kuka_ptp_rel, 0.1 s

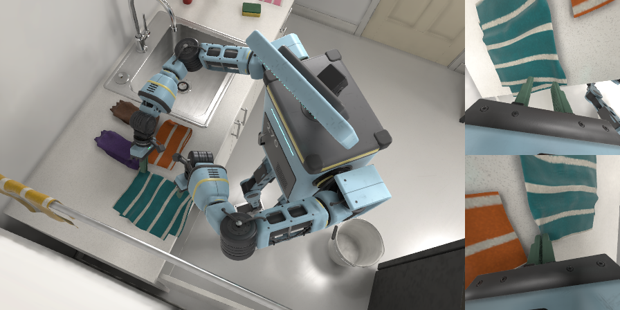R joints 80 42 -91 85 91 -49 -101, 539 -174 934, 23 45 -86, 59 64 49, 3. L joints 104 5 -113 100 74 -74 25, 418 -17 977, 33 7 -94, -91 -26 -34, 36. Torso joints 520. Base. Camera 472 400 2173, -21 -38 -90, -94 34 7

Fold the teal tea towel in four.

R: GRIP(0.6)
L: PTP_REL {A1 -0.21, A2 1.30, A3 0.23, A4 -0.73, A5 1.11, A6 1.31, A7 -5.86}
